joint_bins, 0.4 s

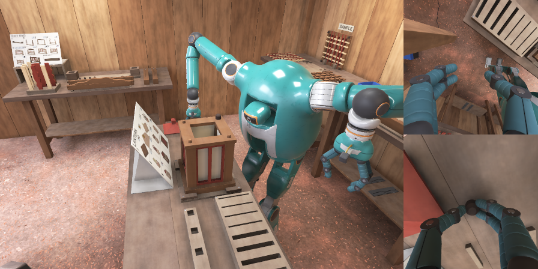R joints 53 119 -107 136 53 -28 -83, 137 -466 -23, 0 0 -100, -66 75 1, 15, tips 0 -16 144, 12 16 145, -12 16 146. L joints 128 113 -99 113 -71 98 -63, 352 440 291, -1 0 -100, 1 -100 0, 49, tips 0 34 145, 12 -33 146, -12 -32 146. Torso joints 456. Base. Camera 989 567 766, -56 -63 -53, -75 67 -1

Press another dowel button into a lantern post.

148 147 154 138 194 98 82 0 128 128 128 128 128 128 128 128 128 128 128 128 128 128 128 128 100 128 128 128 128 128 128 128 128 128 128 128 128 128
